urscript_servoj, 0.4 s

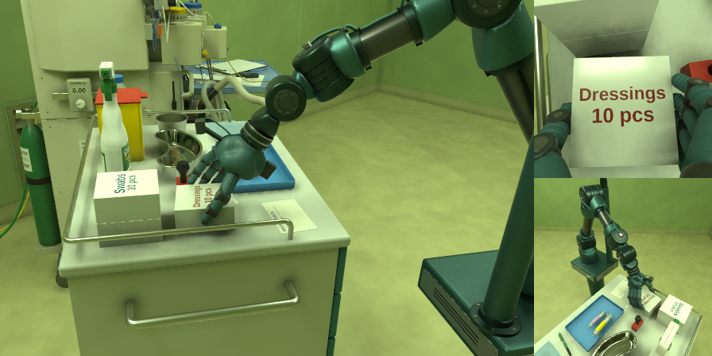R joints -72 29 100 -6 17 83, 198 672 968, 7 56 -82, 99 -12 0, 102, tips 0 -61 145, 35 58 147, 12 59 147, -12 59 147, -35 59 147. Camera -635 776 1417, 87 -23 -43, -24 -97 4
servoj([-1.2635, 0.5018, 1.7487, -0.1062, 0.2958, 1.4490])
rq_move(49)
set_thumb([0.000, -0.061, 0.145])
set_index([0.035, 0.058, 0.147])
set_middle([0.012, 0.059, 0.147])
set_ring([-0.012, 0.059, 0.147])
set_little([-0.035, 0.059, 0.147])

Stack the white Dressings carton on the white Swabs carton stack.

servoj([-1.2643, 0.4327, 1.6572, -0.1126, 0.4540, 1.4681])
rq_move(84)
set_thumb([0.000, -0.049, 0.147])
set_index([0.035, 0.052, 0.148])
set_middle([0.012, 0.052, 0.148])
set_ring([-0.012, 0.052, 0.148])
set_little([-0.035, 0.052, 0.148])
